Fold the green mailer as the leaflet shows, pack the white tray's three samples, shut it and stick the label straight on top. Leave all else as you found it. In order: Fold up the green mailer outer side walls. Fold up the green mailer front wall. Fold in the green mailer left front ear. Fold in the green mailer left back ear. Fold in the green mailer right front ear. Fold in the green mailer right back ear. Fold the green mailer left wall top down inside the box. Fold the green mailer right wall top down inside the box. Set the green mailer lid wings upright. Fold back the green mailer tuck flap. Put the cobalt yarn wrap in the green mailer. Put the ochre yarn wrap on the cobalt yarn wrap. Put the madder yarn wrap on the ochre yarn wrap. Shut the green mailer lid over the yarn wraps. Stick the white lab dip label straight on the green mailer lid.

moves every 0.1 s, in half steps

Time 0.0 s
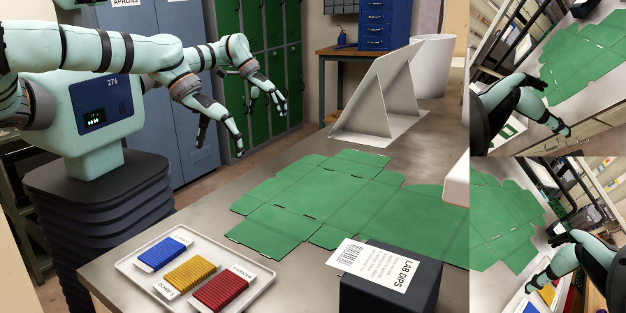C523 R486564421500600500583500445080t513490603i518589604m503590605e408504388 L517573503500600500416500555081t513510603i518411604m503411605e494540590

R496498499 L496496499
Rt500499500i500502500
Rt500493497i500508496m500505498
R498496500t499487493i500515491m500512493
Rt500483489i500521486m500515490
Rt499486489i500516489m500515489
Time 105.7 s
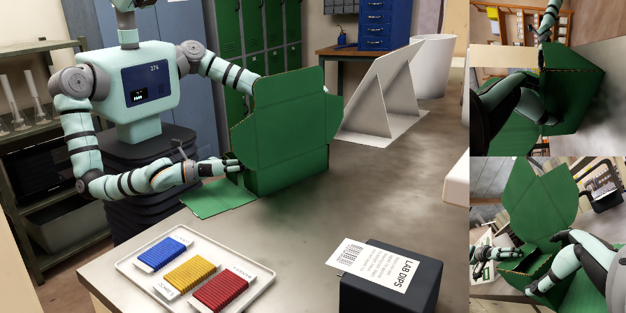C523 R494595475575513564566485426080t514485600i518594600m509601598e383614497 L541597495513571431583530547049t512490605i518426606m503432605e521578597

R500504500t499498499i500503499m494497502 L510504494484494519500t500499500i500501500m500499500
Rt499497499i500503499 L511504494484494519500t500501500i500500501
L511504494484494519500t500501500i500501500
L509502496489496514500t500501500i500501500
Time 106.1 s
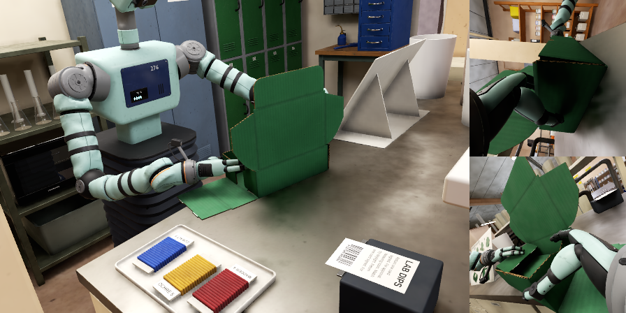C523 R494595475576513564566485426080t513482599i518596600m509602598e383614497 L543598493506564423576547545051t512491605i518425606m503431605e518582594

L504500499497498503500t501501500i500494499m500499500
Ri500502499 Lt501495500i500498500m500502500
Rt500499500m494497502 L498498502503500497500t501487498i500504500m500505499
L498500502503500497500t502476495i499515500m500509498
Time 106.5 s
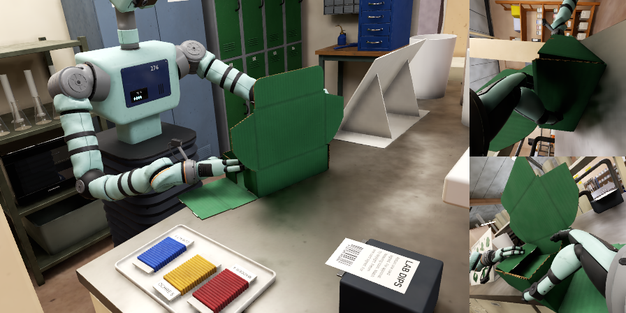C523 R494595475576513564566485426080t513480598i518597599m509602598e383614497 L544598493507564424576546546045t513486604i518425606m503432605e518583594

L498500500503500497500t503466489i499523498m500513497
L498498500505502495500t504466487i499522497m500512497
L497498497506502493500t504477493i500510499m500507499
L493498496506500493500t503496499i500497501m500499500
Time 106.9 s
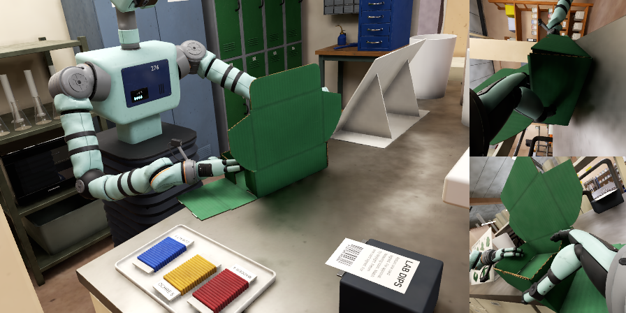C523 R494595475575513565566485426080t513479598i518597599m509602598e383614497 L545599494510567426578541547016t511471601i517443605m503442603e519581594

L491498496508502493500t501505502m500500501
L493498496508502492500t501505502i500495501m500499501e509484498
L497498497508500492500t500500501i500499500m500502500
Rt500501500 L500500500508500492500
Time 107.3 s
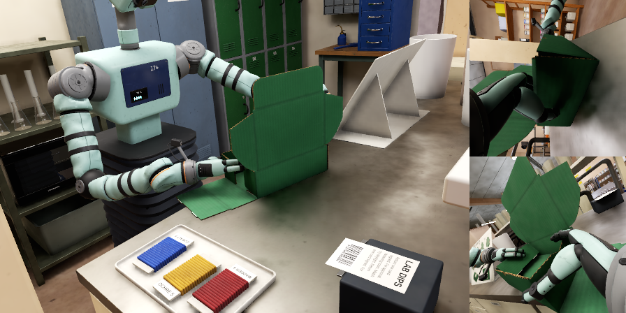C523 R494595475575513564566485426080t513479598i518597599m509602598e383614497 L544599493513570430580534549027t512478604i517437606m503440604e520579595

L500500500508502492500t501501501i501505499m500498501
L500500500508502490500t501497500i501508499m500500501
L500502502508500490500t501493498i500510498m500502500
L502502502508500490500t502486496i500512497m500504499
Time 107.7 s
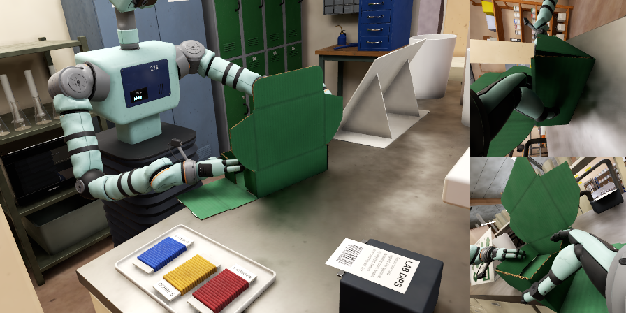C523 R494595475575513564566485426080t513479598i518597599m509602598e383614497 L545600493518573434583525550021t512475604i518442605m503441605e521577595

L502502502509500488500t502487496
L500500502511500488500t502486496i500510497m500503499
L500500502511500488500t502486495i499510497m500503499
L500500500509500488500t502483493i499511496m500504499
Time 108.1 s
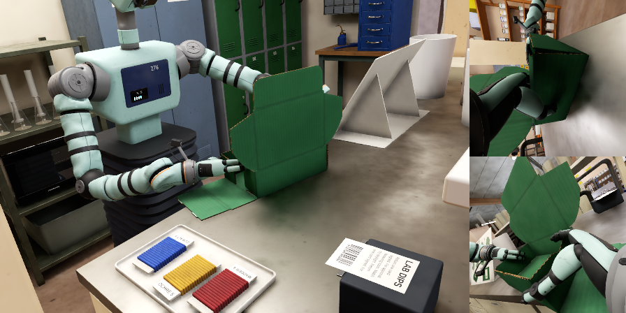C523 R494595475575513564566485426080t513479598i518597599m509602598e383614497 L546601494526576440585513552009t512468602i517448604m503445603e522575595

L498498500509500488500t503481491i499512495m500505498
L498498502509502488500t504479489i500515494m500505498
L498500502509502488500t504477487i500517492m500505498
L498500502506500491500t504476486i500518492
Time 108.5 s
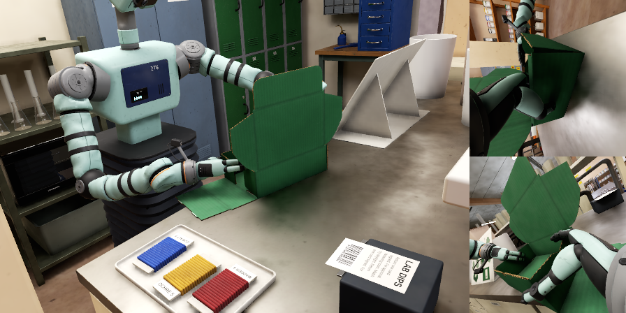C523 R494595475575513564566485426080t513479598i518597599m509602598e383614497 L546601494532576444586502552004t513465601i517449603m503448602e523572594

Lm501504498
L498498500t505473485i499522490m501509498
Li499523490
Lm500509497
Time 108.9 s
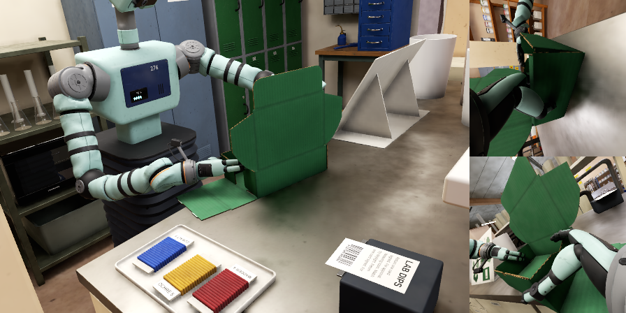C523 R494595475575513564566485426080t513479598i518597599m509602598e383614497 L546601494533576445585501552003t513465602i518450604m504449603e524572594

L498500500500498500500t504471483i498523489m500510496
L498502498500496502500
L498502498500494502500
L498502498500494502500
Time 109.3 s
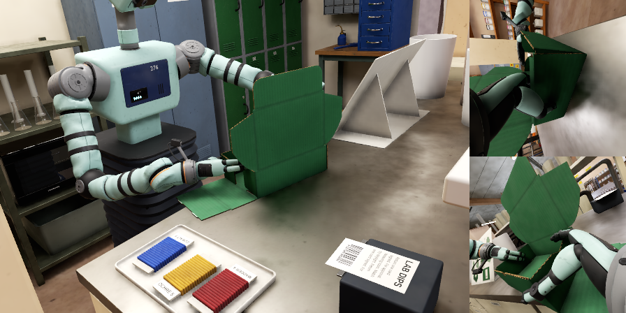C523 R494595475575513564566485426080t513479598i518597599m509602598e383614497 L546601494534577445584502555003t513466602i518451604m504450603e524572595

L499508496
L499514494500498500500
L502520492
Rm495496502 L502528490
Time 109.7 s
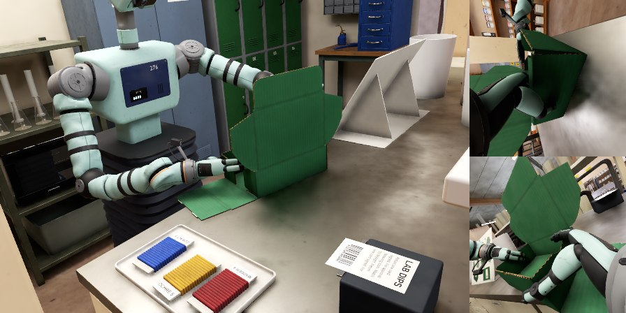C523 R494595476575513564566485426080t513479598i518598599m508602598e383614497 L546601494535576445583503556003t512466602i518452604m504450603e523573595

L504534491t506469481m500508497
Rt500495496i500507495m496503497 L505538489
Rt500494496i500505496m497501498 L505540487
Rt500495496i500506496m497503497
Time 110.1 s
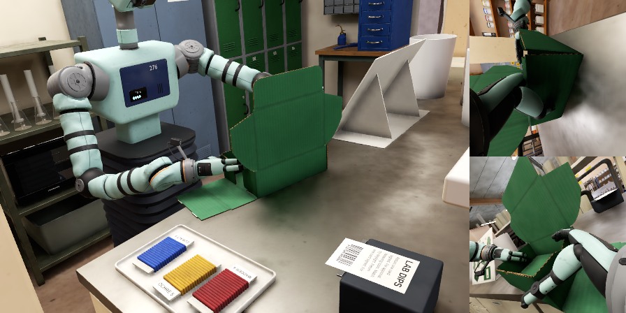C523 R494595476575513564566485426080t513475595i518603595m508604596e384614497 L546603494535576445583503556003t509466602i518452604m503451603e523574594

hold
Ri499502499m496502499
Rm495501500
R504504493502500500500 L504504493502500500500
